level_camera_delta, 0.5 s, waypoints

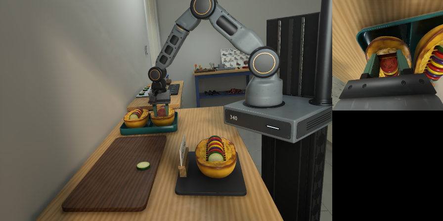R -53 321 1117, -1 100 4, -100 -1 7, 43. Base. Camera 1253, -3 27 96, 100 10 0

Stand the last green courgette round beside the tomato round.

R499503500496500500515 B500500500
